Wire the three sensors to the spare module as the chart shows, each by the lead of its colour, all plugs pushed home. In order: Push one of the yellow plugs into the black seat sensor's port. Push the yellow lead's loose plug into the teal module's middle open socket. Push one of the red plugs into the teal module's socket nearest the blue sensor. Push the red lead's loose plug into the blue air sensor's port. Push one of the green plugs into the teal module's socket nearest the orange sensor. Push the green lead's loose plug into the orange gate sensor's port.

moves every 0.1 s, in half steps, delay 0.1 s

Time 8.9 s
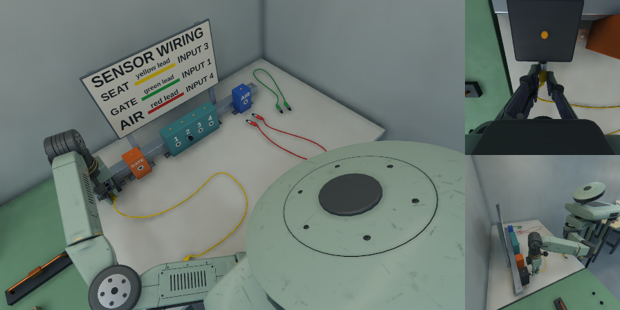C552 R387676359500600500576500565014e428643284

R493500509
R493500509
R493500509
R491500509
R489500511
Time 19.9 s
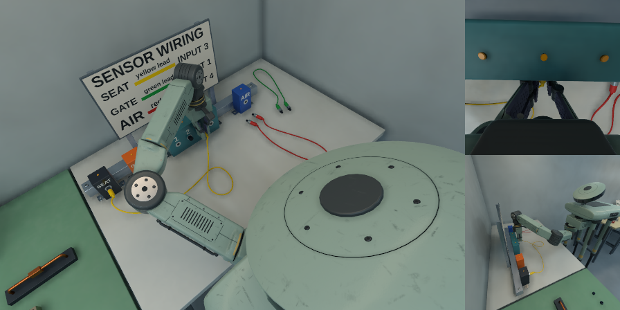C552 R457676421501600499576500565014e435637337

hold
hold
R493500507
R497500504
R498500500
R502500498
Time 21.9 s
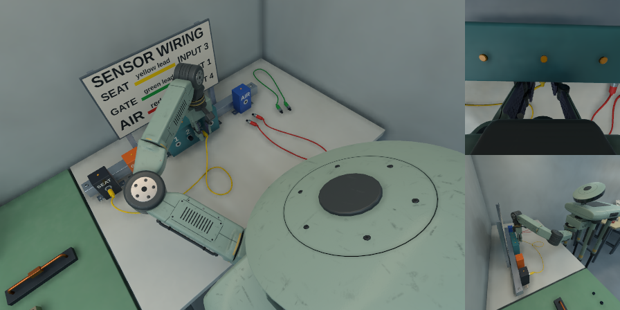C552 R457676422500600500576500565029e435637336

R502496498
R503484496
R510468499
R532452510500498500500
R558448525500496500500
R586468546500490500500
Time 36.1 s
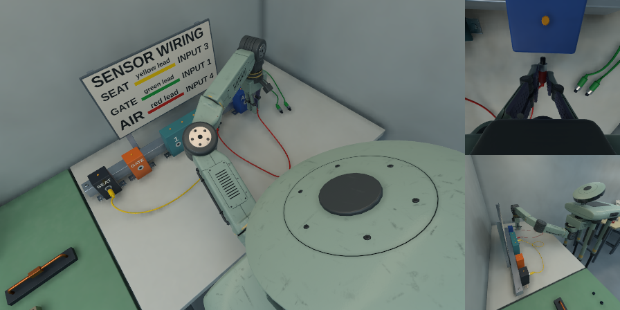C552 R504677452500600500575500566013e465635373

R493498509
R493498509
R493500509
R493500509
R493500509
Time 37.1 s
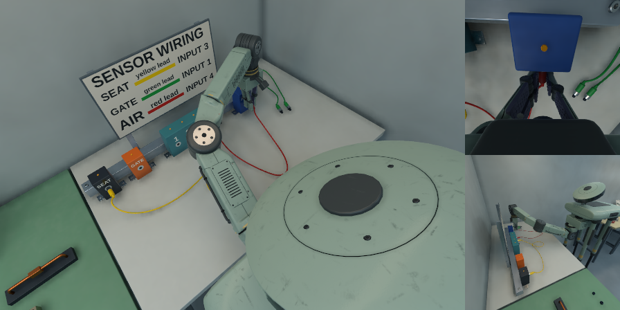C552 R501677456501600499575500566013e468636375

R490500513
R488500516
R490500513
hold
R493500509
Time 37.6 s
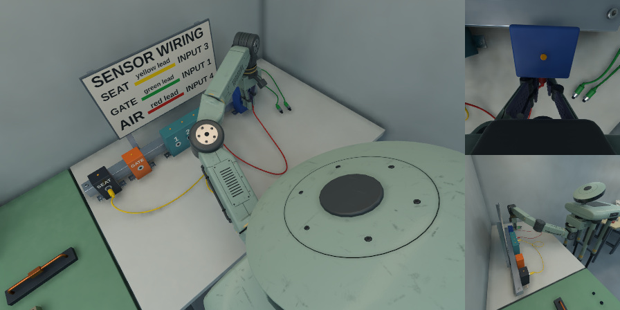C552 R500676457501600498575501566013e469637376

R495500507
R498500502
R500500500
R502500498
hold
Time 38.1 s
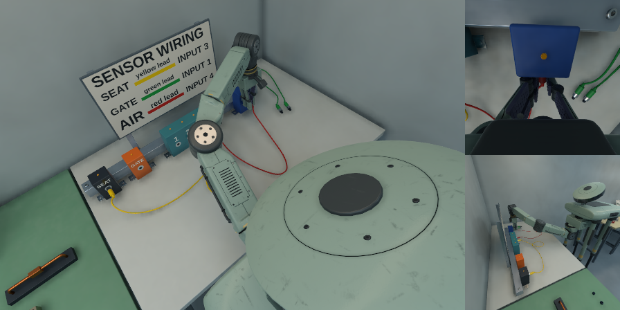C552 R500677457500600500575500566013e468636375

hold
R502498498500500500515
hold
hold
hold
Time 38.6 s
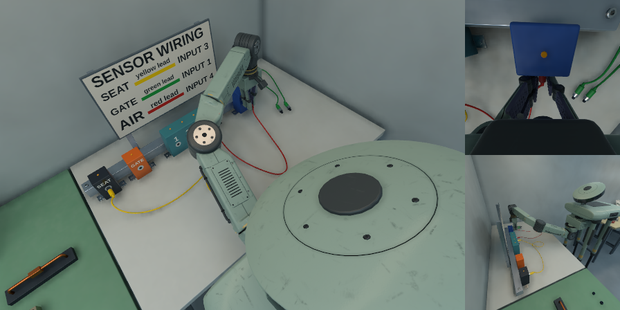C552 R500676457500600500575500566019e468636375

hold
hold
R500498500
R502486500
R506472497500496500500
R519456490500482500500
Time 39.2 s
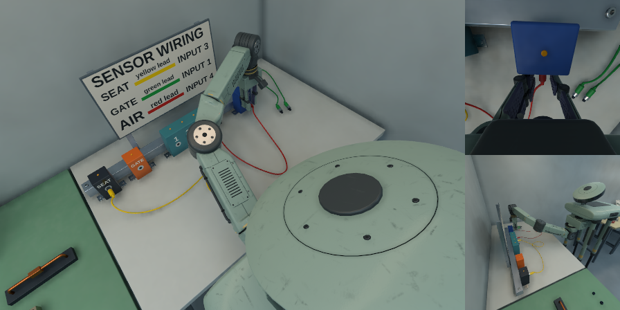C552 R501675457500600500575500566029e468636375

R532452482500464500500
R544460478500436500500
R544480478500412500500
R540494483500398500500
R536500485500396500500
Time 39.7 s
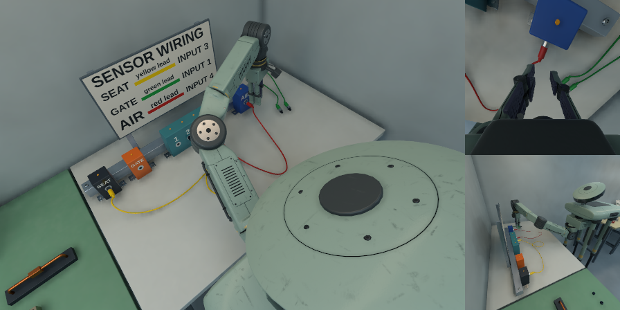C552 R509666452500600501540500592029e471629374

R536502485500398498500
R537504487500396498500e508496501
R535504492500398498500e511498505
R536506496500396498500e509508511
R534504500500398500500e516506512
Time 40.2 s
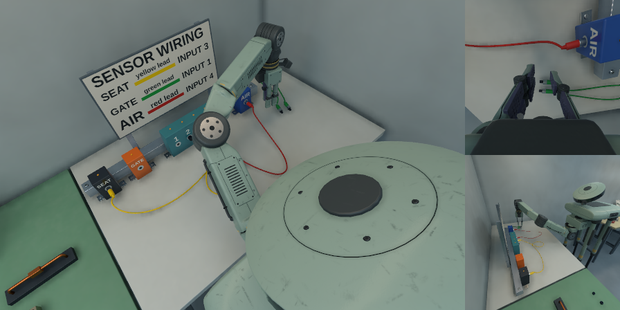C552 R519666449500600500450500586029e474626373

R535508506498396500500
R534508514500396500500
R533508522500396500500e534504518
R528506529500408500500e537516526
R520508534500420500500e537516524
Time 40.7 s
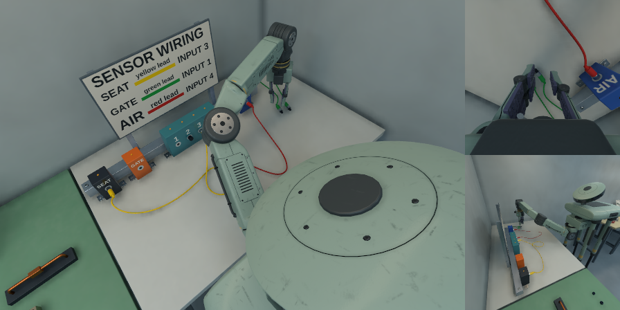C552 R528668451500600500401500511029e481627377

R514508529502442500500
R508504519502466500500
R503502512500484500500
hold
hold
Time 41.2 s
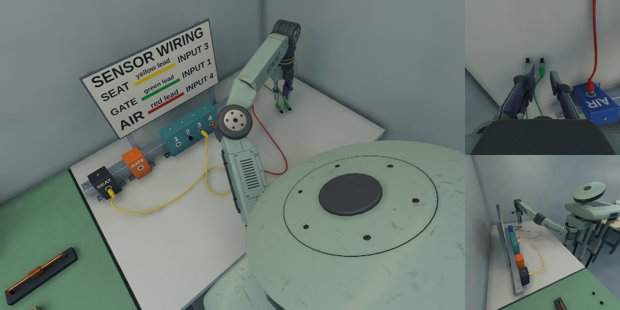C552 R531670458500600500406500465029e488629381

hold
R499512504
R495528511
R492546517
R490558519
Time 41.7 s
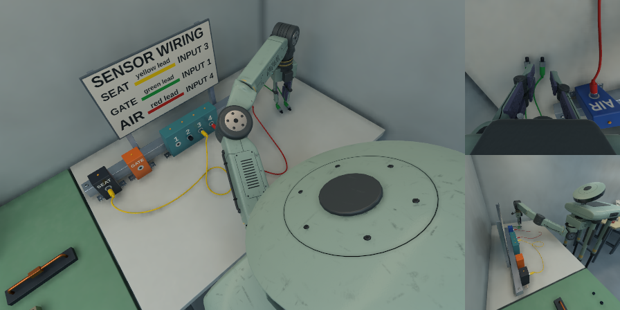C552 R530675460500600500406500465029e488632382

R494558515502500500500
R497552506
R498536502
R500522500
R500512500
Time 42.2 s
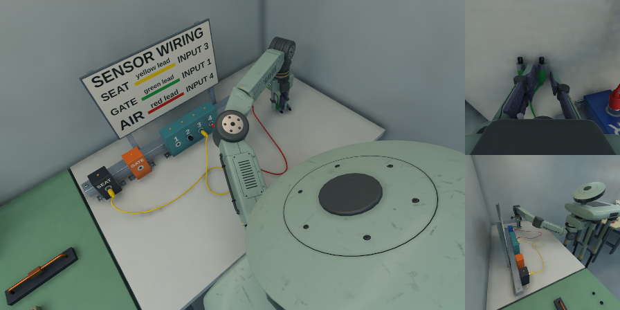C552 R529686462500600500406500465029e485636383

R500504500
hold
R502498500500500500472
hold
R500500500
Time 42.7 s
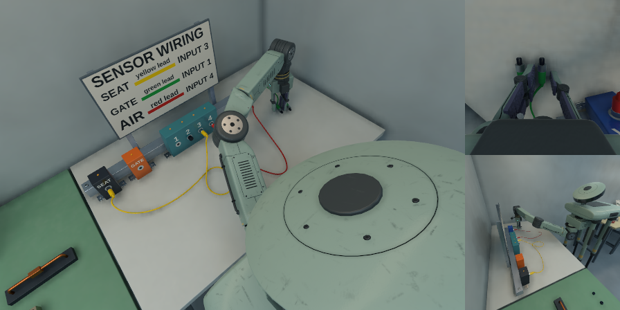C552 R529687462500600500406500465022e485637384

hold
hold
hold
hold
hold
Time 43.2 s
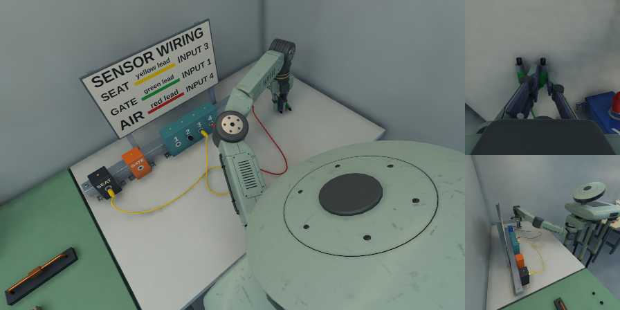C552 R529687462500600500406500465014e485637384

hold
hold
hold
hold
hold
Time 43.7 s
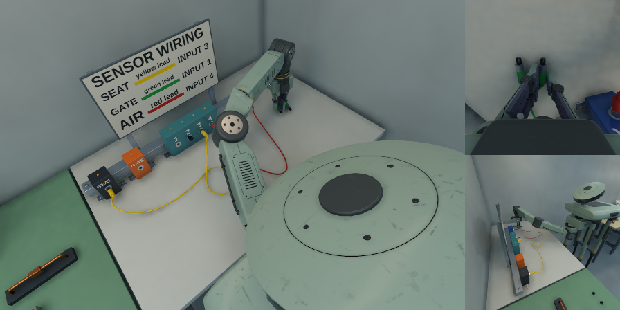C552 R529687462500600500406500465014e485637384

hold
R496482499
R489460493500504500500
R473430477500522500500
R451418460500546500500
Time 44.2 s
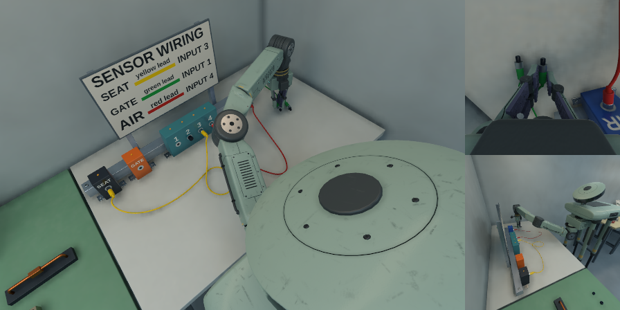C552 R527679460500600501404500471014e483633382

R424434439500568500500
R406464423498586500500
R401490418498596500500
R403500421496600500500
R408504423496602500500
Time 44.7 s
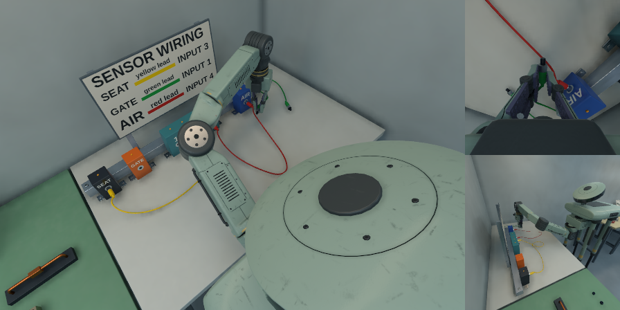C552 R504670441500600501411499545014e459629365

R410504425496604500500
R412504426498604500500
R412504426498604500500
R412504426498604500500
R410502425498604500500e445516414
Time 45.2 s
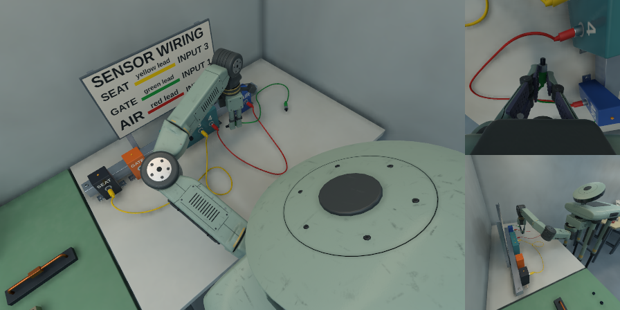C552 R483671424500600501474499597014e443635350

R406502423498602500500e453500399
R399504418498602500500e460496392
R397506418498594500500e468496391
R396508422498582500500e475500396
R403514450498560500500e486498423
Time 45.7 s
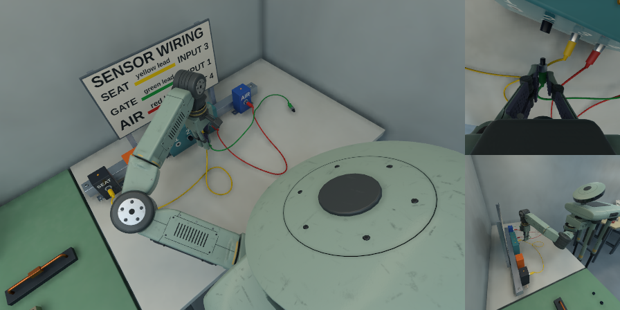C552 R457672403500600501559499581014e430637324

R417524482498534500500
R444524505498516502500
R469518514
R487508512
hold
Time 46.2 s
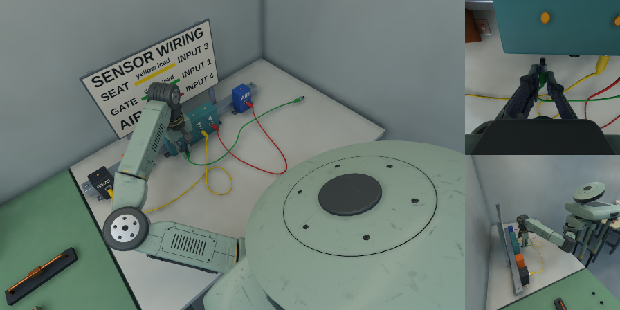C552 R441676401500600500576500565014e428639315

hold
hold
hold
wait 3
R500500502
R497500504
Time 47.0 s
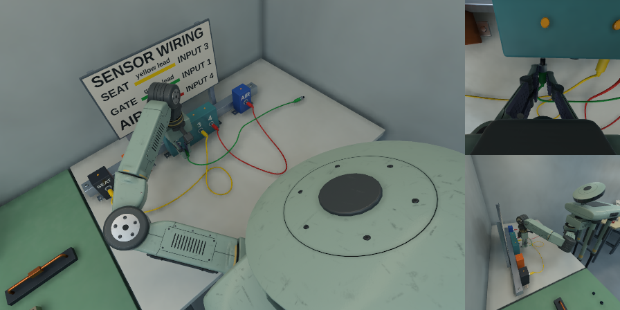C552 R441676401500600500576500565014e428640315

R495500509
R493500509
R493500509
R493500509
R493500509
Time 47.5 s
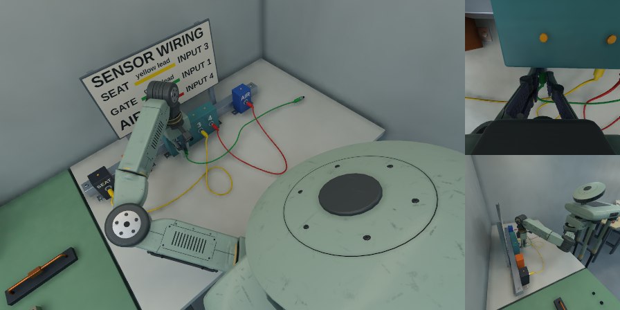C552 R440676403500600500576500565014e428640317

R493500509
R493500509
R493500509502500500500
R491500511
R491500511
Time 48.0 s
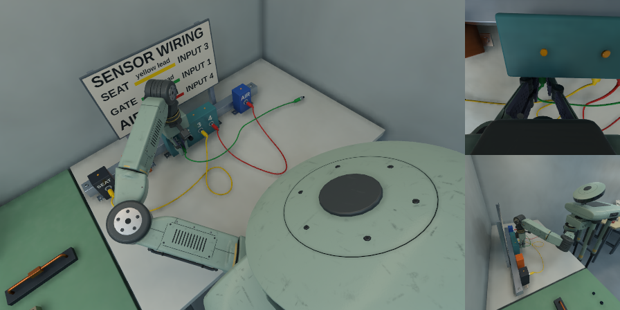C552 R438676405500600500576500565014e428640319

R492500513
R490500515
R490500515
R492500513
hold
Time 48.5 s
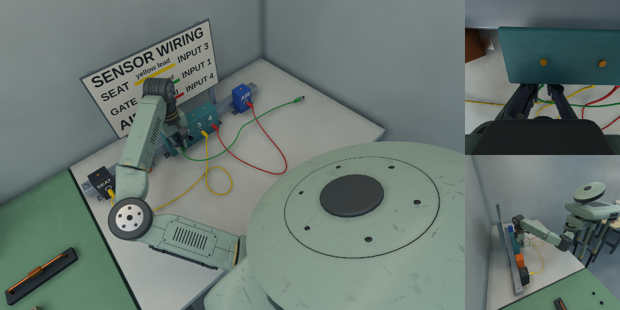C552 R437676406501600498576500565014e429640321

R495502509
R497502504
R500502502
R502500500
R502500500
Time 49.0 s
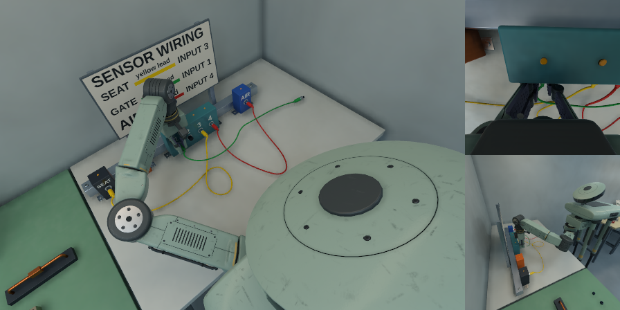C552 R437676406500600500576500565014e428640320

R502500500
hold
hold
R502500500500500500515
hold
hold
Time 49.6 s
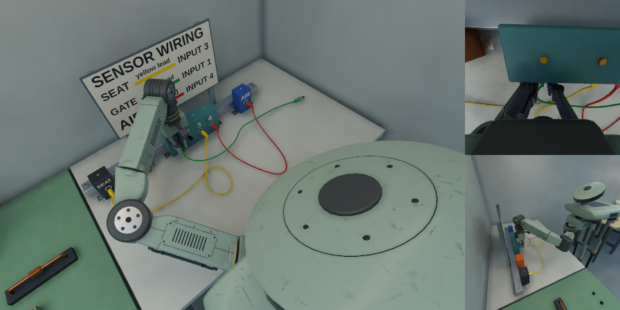C552 R437676406500600500576500565017e428640319

hold
hold
hold
R502492498
R502480498
R518462500500494500500
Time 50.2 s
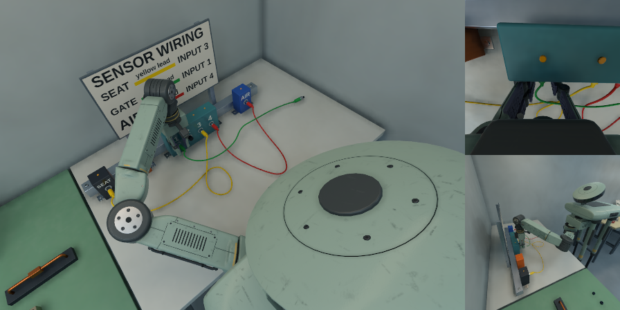C552 R438676406500600500576500565029e428640319

R549448502500482500500
R583448506500458500500
R610466510500428500500
R619484515500410498500e535440524
R611496520500404498500e534450530
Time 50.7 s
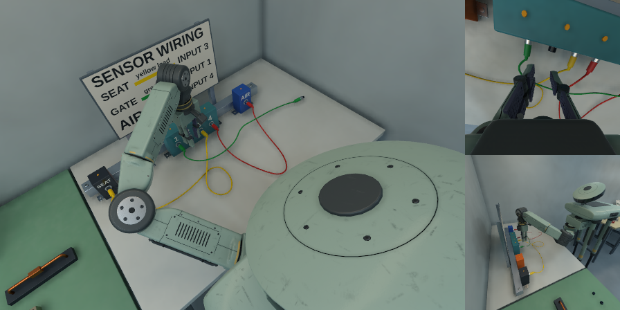C552 R456665407499600500546500589029e435627324

R602500524500400498500e520490550
R594502528500398498500e514512563
R589502535500398498500e518512566
R584502540500396498500e525510569
R578502541502396500500e530504565
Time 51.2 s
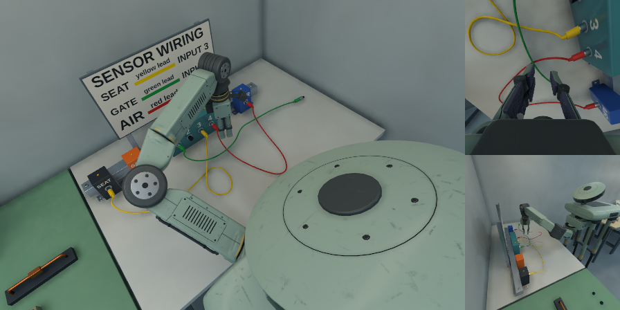C552 R480665413500600500467500594029e440626335

R572504543502398500500e536500560
R572502545502396500500e538504564
R568504548500398498500e542502561
R566504548500398498500e546502561
R565502550502398500500e550500558
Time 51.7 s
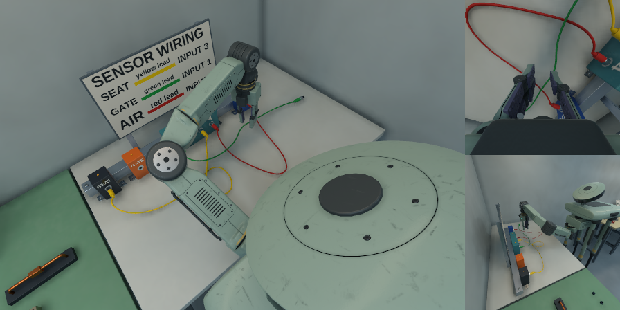C552 R499666425500600500404500529029e450626353

R565504554502398500500e553500556
R563504555502398500500e558506557
R566506558500396500500e565504554
R566510558500396500500e571496550
R566510560502398500500
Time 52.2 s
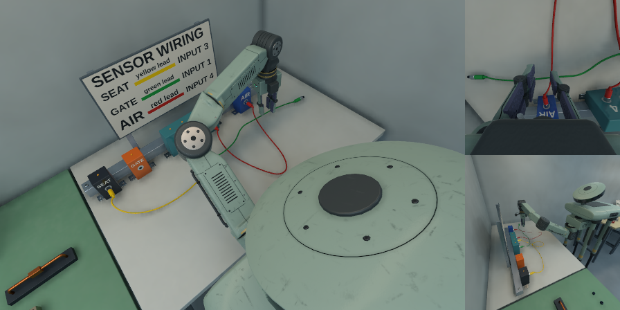C552 R516667439500600499419500441029e465627368

R571512566502396500500
R573516571502396500500
R576520577502396500500
R574522579502404500500
R570524576502420500500
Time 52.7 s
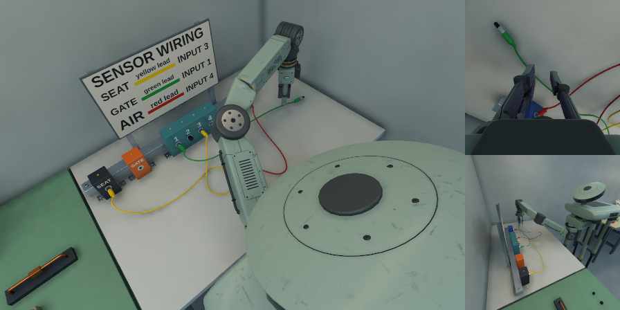C552 R535670456500600499499499400029e489628381

R559524565502438502500
R540518547502458502500
R524510529502476500500
R508504515
R503502506502498502500
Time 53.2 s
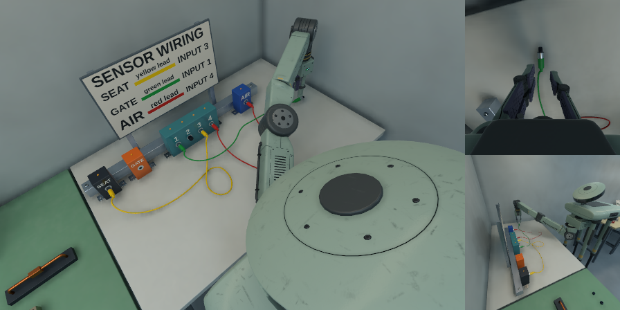C552 R549675471501600499549499413029e522638388

hold
hold
hold
hold
R498500502
hold
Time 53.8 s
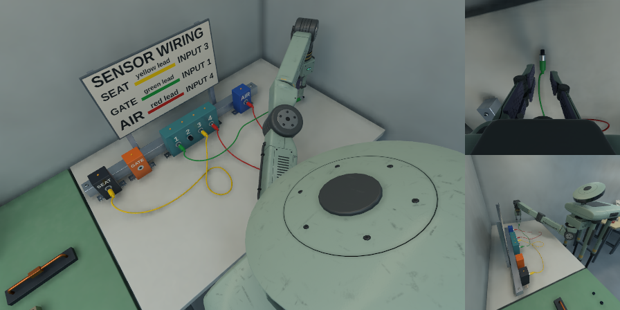C552 R549675471500600500549500413029e523638388

hold
hold
R504514500
R506530501500498500500
R504544501
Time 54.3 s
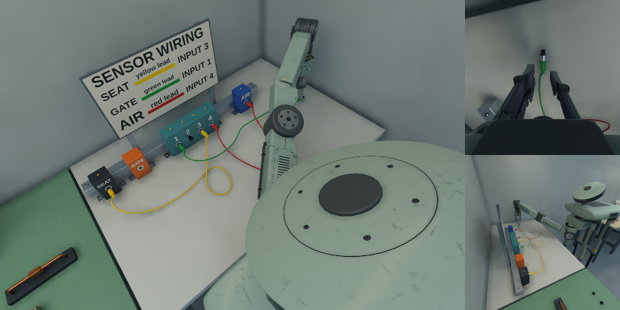C552 R549676471500600500549500413029e522639388

R504550501500498498500
R502540500
R502526500
R502510500
hold
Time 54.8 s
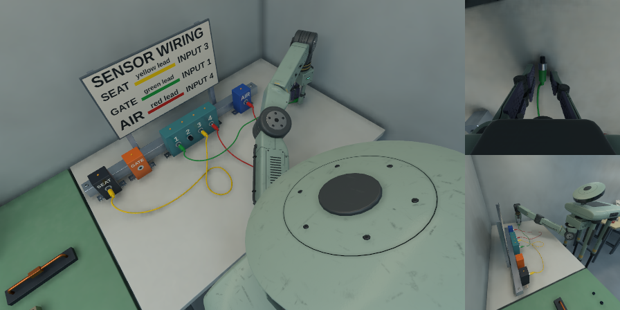C552 R550687471500600500550500413029e515641390

hold
R500500500500500500472
hold
hold
hold
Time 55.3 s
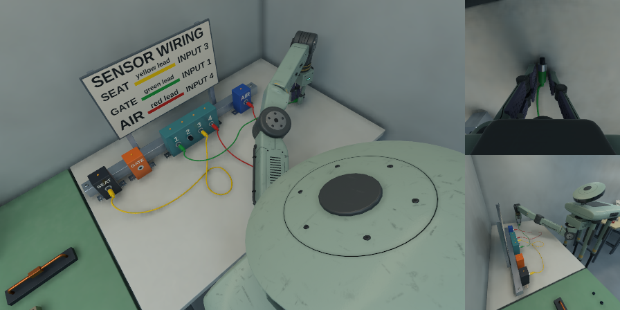C552 R550687472500600500550500413019e515641390

hold
hold
hold
hold
hold
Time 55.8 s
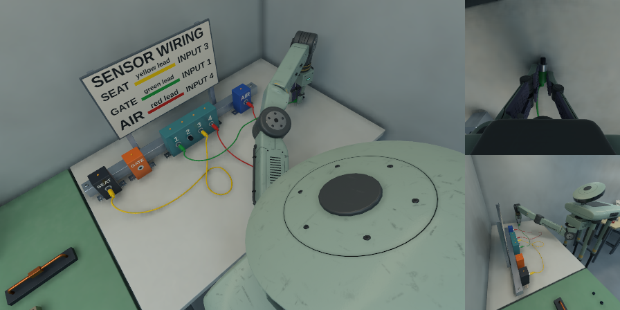C552 R550687472500600500550500413014e515641390

hold
R495484491
R489466479500502500500
R477438461500516500500
R463424442500534500500
R442426427498554500500
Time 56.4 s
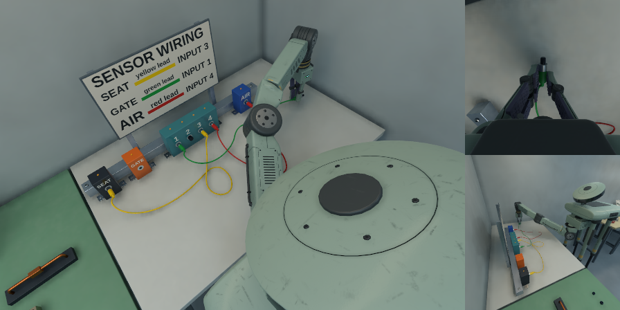C552 R546676464500600501540501408014e503633386

R425442415498570500500
R410468412496582500500e369486450
R405486415496588500500e371508450
R405496419496592500500
R407498421496596500500
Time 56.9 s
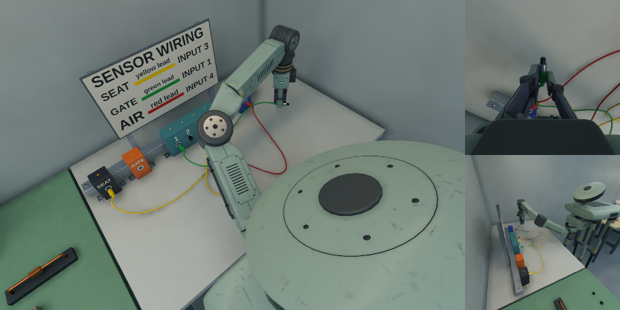C552 R526668445500600501477501403014e476627375

R410498423498598500500
R412498426498598500500
R416500428498598500500
R421500431496596500500e434524438
R419500434498598502500e438530439
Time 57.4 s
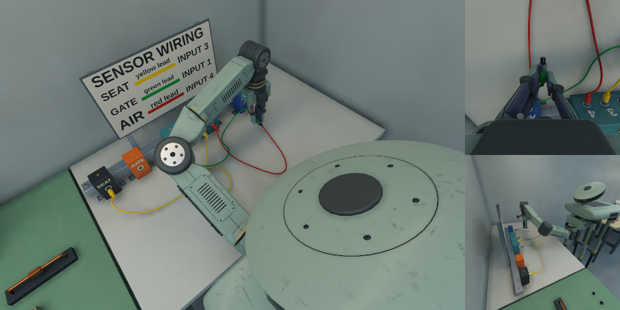C552 R503667425500600501411501455014e451631358

R419498434498598502500e441528435
R421498435498596500500e448512424
R421498433498598500500e455500413
R419500434498598500500e461498410
R419500434498598500500e466496405
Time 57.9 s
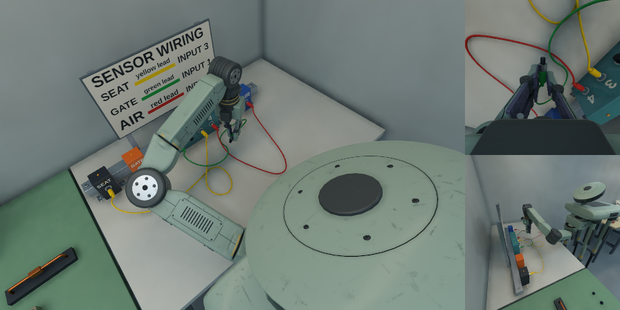C552 R480667406500600501413500549014e434636334

R418502438498596500500e474496406
R414504438498598500500e476504408
R410506439498598500500e482502407
R405508437500596502500e488502405
R403510436500596502500e494504404
